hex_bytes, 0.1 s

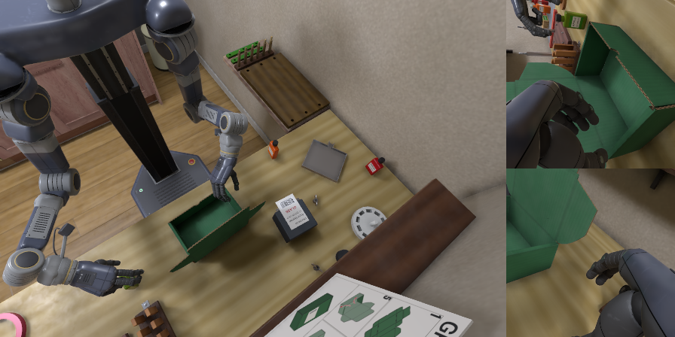R -314 826 43, 34 93 16, 89 -27 -37, 75, tips 15 2 124, 24 92 125, 6 92 125, -10 40 66, -21 39 59. L -17 811 290, 43 79 -44, 77 -6 64, 30, tips 15 -24 124, 21 -69 125, 4 -70 126, -12 -70 122, -27 -72 109. Base. Camera 953, 7 90 42, 100 -7 0

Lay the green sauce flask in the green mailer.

73F7C57BF7EF8E594A365800800800800800800800800800800800800800800800800800800800800800AF9800800800800800800800800800800800800800800800800800800
